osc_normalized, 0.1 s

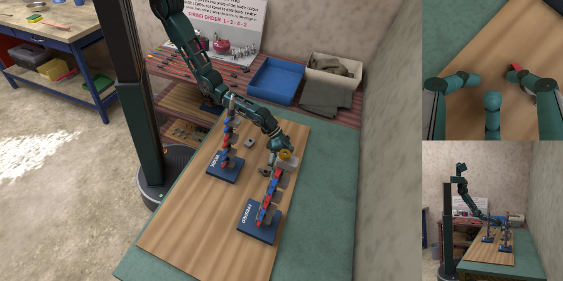R 508 -441 19, 4 -50 -86, -94 27 -20, 41, tips 0 -30 147, 30 17 152, 19 -11 99. Base. Camera 159 -1014 842, 7 68 -73, 100 -9 2

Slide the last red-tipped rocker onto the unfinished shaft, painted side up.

[-0.016, -0.027, 0.002, 0.000, 0.000, 0.000, 0.45, 0.000, 0.000, 0.000, 0.000, 0.000, 0.000, 0.000, 0.000, 0.000, 0.000, 0.000, 0.000]
